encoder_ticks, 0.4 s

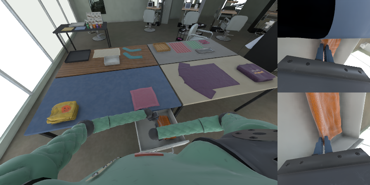R joints 25 48 -92 115 20 -102 82, 320 -299 724, 0 -56 -83, 0 -83 56, 8. L joints 39 9 -92 84 46 -42 78, 503 -298 724, 0 -57 -82, 0 -82 57, 6. Torso joints 917. Base. Head -12 50. Camera 136 -21 1671, 62 -13 -77, -21 -98 0
2334,2600,999,3358,2280,884,2983,8,2488,2153,999,2999,2572,1567,2937,6,917,0,0,2048,1911,2618

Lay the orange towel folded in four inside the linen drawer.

2341,2569,984,3340,2274,776,2994,5,2473,2175,1013,3007,2624,1667,2873,4,917,0,0,2048,1911,2617
